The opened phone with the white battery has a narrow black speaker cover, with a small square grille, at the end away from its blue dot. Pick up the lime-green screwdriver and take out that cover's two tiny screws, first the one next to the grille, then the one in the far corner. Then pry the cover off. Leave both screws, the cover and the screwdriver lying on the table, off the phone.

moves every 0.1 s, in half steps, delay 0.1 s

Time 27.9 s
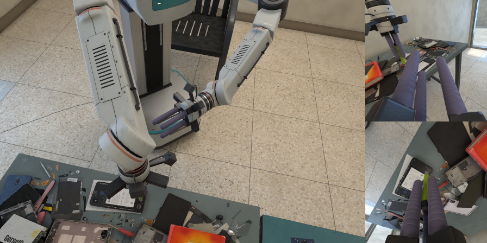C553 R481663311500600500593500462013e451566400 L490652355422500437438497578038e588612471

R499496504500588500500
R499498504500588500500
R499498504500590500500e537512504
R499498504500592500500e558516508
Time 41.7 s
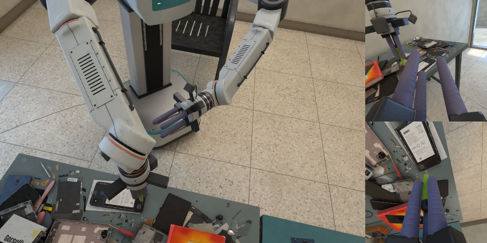C553 R481664310501600499468501595013e437573396 L490652355422500437438497578038e587612471

R497506505501408502500
R497506505500410500500
R497506505500414500500
R499506504501414502500
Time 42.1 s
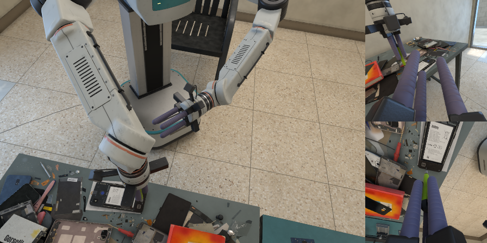C553 R481664310501600499416501553013e433576395 L490652355422500437438497578038e587612471

R499506504501412502500e497530492
R497506505501412502500
R497506503500414500500
R497506503500414500500
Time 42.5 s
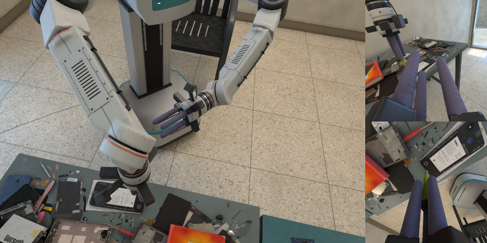C553 R481664311500600500400500490013e431580394 L490652355422500437438497578038e587612471

R497506503500420500500
R497506505498450501500
R499506504498482501500
hold
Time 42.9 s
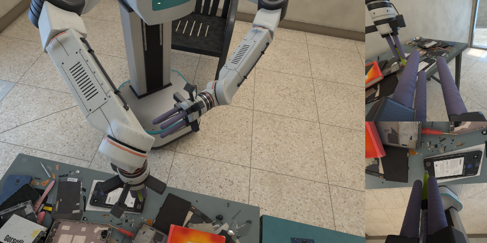C553 R481664311501600499415500447013e429582394 L490652355422500437438497578038e587612471

R499506503
hold
R499496503
R499488503501506502500
R499488504501536502500
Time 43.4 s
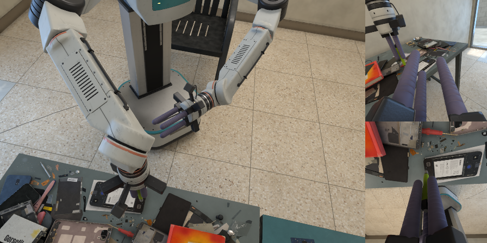C553 R481664311501600500415501447013e429582394 L490652355422500437438497578038e587612471

R502490506500568500500e513498500
R499494504500582500500
R499496503500584500500
R501496502500584500500
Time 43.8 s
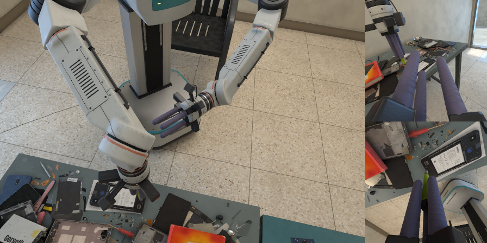C553 R480663311500600500401500488013e430580394 L490652355422500437437497578038e588612472

R501498504500584500500
R501496504500586500500
R499496504500586500500
R499496504500586500500e518500498
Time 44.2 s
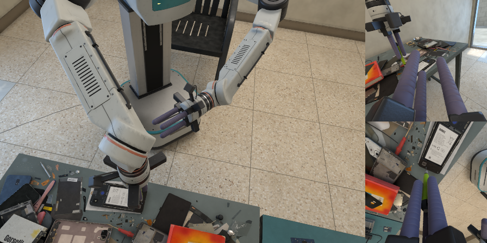C553 R480663311500600500414500551013e433576395 L490652354422500437438497578038e588612471

R499496504500588500500
R499498504502588499500
R501496504502588499500
R501496504500590500500
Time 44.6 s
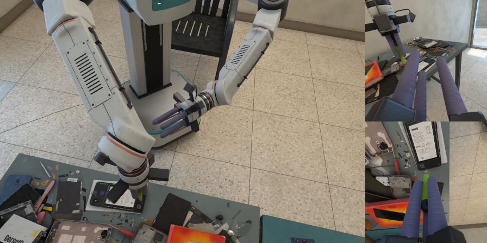C553 R480663311500600500464500593013e436573396 L490652355422500438438497578038e588612471

R501496502500588500500
R499498503500588500500
R499498504500588500500
R501496504500588500500
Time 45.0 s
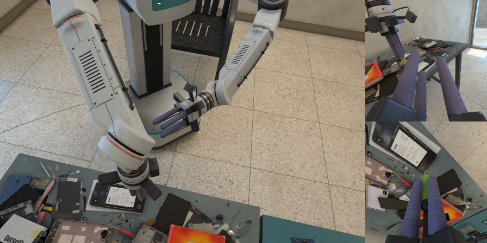C553 R480663310500600500531500595013e440570397 L490652355422500437438497578038e588612471

R501496504500588500500e523504499
R499496504500590500500
R499498504500588500500
R501496504500588500500
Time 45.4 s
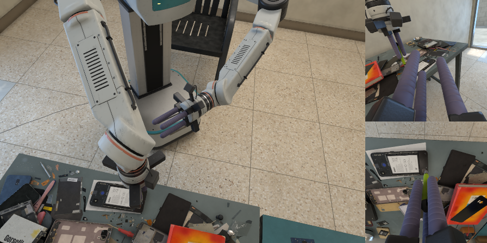C553 R480663311500600500584500554013e444568398 L490652354422500437438497578038e588612471

R501496504500588500500
R499496503500588500500
R499498504500590500500
R499498504500590500500
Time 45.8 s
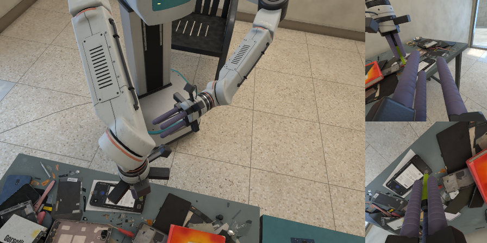C553 R480663311500600500599500489013e450566399 L490652355422500437438497578038e588612471

R501496504500588500500
R501496504500586500500
R499496503500588500500
R499498504502590499500
